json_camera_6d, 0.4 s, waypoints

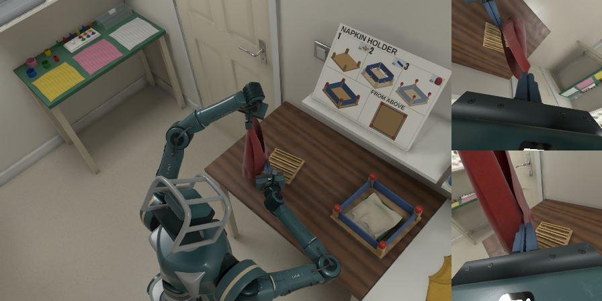R 175 65 1729, -4 -62 79, 99 -15 -7, 2. L 88 -125 1554, -2 29 96, -93 -35 9, 2. Base. Camera 2369, -14 -61 -78
{"right": {"position": [0.175, 0.065, 1.729], "rotation": [-0.165, -0.773, -0.612, 0.986, -0.152, -0.074], "gripper": 0.002}, "left": {"position": [0.088, -0.125, 1.554], "rotation": [-0.362, 0.889, -0.280, -0.932, -0.351, 0.091], "gripper": 0.002}, "base": [0.000, 0.000, 0.000]}

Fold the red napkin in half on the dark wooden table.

{"right": {"position": [0.177, 0.078, 1.704], "rotation": [-0.201, -0.814, -0.544, 0.976, -0.211, -0.045], "gripper": 0.000}, "left": {"position": [0.086, -0.121, 1.551], "rotation": [-0.471, 0.848, -0.244, -0.882, -0.449, 0.144], "gripper": 0.005}, "base": [0.000, 0.000, 0.000]}
